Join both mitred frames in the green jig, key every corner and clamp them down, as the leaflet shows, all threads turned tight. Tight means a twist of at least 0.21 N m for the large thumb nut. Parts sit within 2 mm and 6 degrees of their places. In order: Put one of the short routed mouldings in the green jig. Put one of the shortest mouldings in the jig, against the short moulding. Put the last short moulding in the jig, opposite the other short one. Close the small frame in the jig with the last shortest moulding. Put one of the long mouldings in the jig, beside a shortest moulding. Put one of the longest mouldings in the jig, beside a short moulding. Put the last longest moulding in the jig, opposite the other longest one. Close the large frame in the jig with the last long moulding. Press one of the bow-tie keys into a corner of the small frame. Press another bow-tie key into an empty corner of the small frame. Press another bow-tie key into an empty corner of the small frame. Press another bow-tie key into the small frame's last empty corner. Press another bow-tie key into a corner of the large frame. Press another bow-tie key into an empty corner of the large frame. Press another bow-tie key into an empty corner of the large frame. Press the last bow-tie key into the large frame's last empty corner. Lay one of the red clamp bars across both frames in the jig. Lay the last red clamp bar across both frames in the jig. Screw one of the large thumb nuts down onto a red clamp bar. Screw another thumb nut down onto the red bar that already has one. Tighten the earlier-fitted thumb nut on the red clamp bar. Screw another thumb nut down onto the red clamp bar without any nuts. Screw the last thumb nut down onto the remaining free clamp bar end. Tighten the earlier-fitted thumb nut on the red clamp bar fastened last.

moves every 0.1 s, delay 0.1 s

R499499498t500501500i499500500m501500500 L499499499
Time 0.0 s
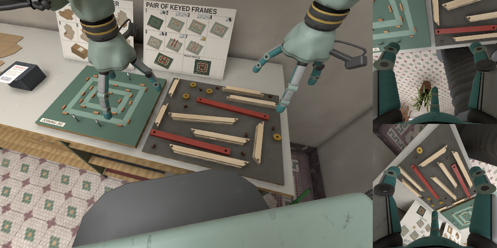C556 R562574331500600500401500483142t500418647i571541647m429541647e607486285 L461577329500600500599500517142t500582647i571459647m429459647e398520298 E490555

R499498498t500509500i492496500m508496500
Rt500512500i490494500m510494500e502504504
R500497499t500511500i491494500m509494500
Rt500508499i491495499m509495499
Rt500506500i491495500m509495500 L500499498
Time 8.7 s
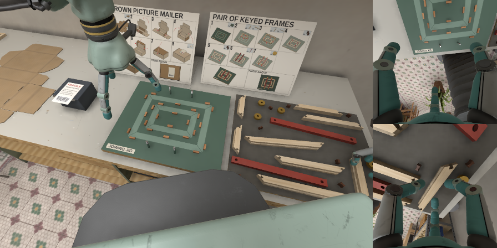C556 R646633297500600500595500468046t500469646i527515646m473515646e641525246 L461578329500600500599500517142t500582647i571459647m429459647e397520298 E490555

R500517482
R500515490500500499500
R499511497
R499506499
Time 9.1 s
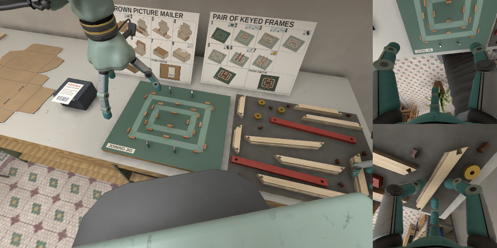C556 R646639292500600500595500468046t500469646i527515646m473515646e641526246 L461577329500600500599500517142t500582647i571459647m429459647e397520298 E490555

hold
hold
hold
Rt500504500i497498500m503498500
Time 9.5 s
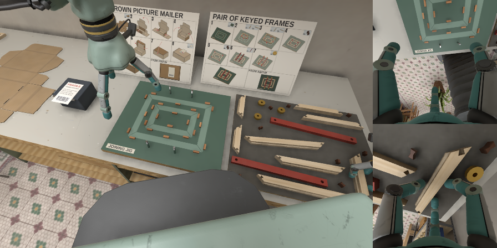C556 R646640292501600500595499468046t500469646i527515646m473515646e641527246 L461577329500600500599500517142t500582647i571459647m429459647e397520298 E490555

hold
Rt500505500i497498500m503498500
Rt500505500i497498500m503498500
Rt500504500i497498500m503498500
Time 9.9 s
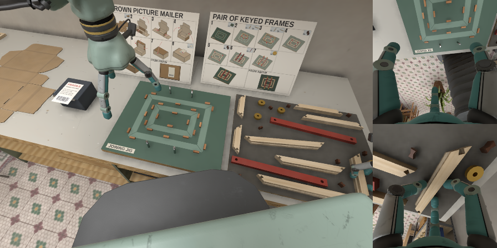C556 R646640292501600500595499468038t500474646i524514646m476514646e641527246 L461577329500600500599500517142t500582647i571459647m429459647e397520298 E490555

Rt500505500i497498500m503498500
Rt500499500i496498500m504498500
Rm499501500
Ri496497500
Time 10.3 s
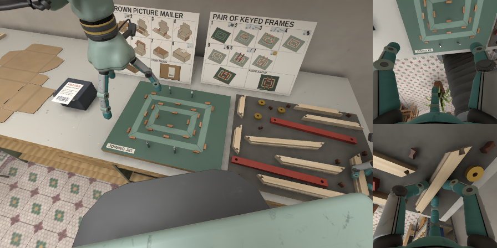C556 R646640292501600500595499468033t500475647i521512646m479512646e642527246 L461577329500600500599500517142t500582647i571459647m429459647e397520298 E490555

Ri496497500
Ri499499500m499500500
Rt500512495i487492493m514491494
Rt500524488i474484482m528483483
